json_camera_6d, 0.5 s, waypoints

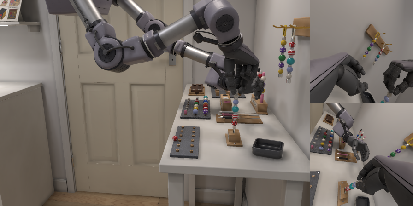R 233 -40 836, 2 97 23, 73 -17 66, 3, tips 15 39 124, 21 57 125, 5 57 124, -12 43 56, -28 40 51. L 301 -48 935, -16 43 -89, -92 25 29, 21, tips 15 -29 125, 22 -65 126, 5 -65 125, -12 -65 122, -32 -65 109. Base. Camera 338, -2 -97 -25
{"right": {"position": [0.233, -0.040, 0.836], "rotation": [-0.681, -0.158, 0.715, 0.732, -0.171, 0.659], "gripper": 0.003, "thumb": [0.015, 0.039, 0.124], "index": [0.021, 0.057, 0.125], "middle": [0.005, 0.057, 0.124], "ring": [-0.012, 0.043, 0.056], "little": [-0.028, 0.040, 0.051]}, "left": {"position": [0.301, -0.048, 0.935], "rotation": [-0.349, -0.865, -0.361, -0.923, 0.251, 0.291], "gripper": 0.021, "thumb": [0.015, -0.029, 0.125], "index": [0.022, -0.065, 0.126], "middle": [0.005, -0.065, 0.125], "ring": [-0.012, -0.065, 0.122], "little": [-0.032, -0.065, 0.109]}, "base": [0.000, 0.000, 0.000]}

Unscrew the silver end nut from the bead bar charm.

{"right": {"position": [0.234, -0.041, 0.837], "rotation": [-0.952, -0.055, 0.302, 0.306, -0.238, 0.922], "gripper": 0.004, "thumb": [0.015, 0.038, 0.124], "index": [0.021, 0.058, 0.125], "middle": [0.005, 0.058, 0.124], "ring": [-0.012, 0.043, 0.056], "little": [-0.028, 0.040, 0.051]}, "left": {"position": [0.301, -0.048, 0.935], "rotation": [-0.349, -0.865, -0.361, -0.923, 0.251, 0.292], "gripper": 0.020, "thumb": [0.015, -0.030, 0.124], "index": [0.022, -0.065, 0.125], "middle": [0.005, -0.065, 0.125], "ring": [-0.013, -0.065, 0.122], "little": [-0.032, -0.065, 0.109]}, "base": [0.000, 0.000, 0.000]}
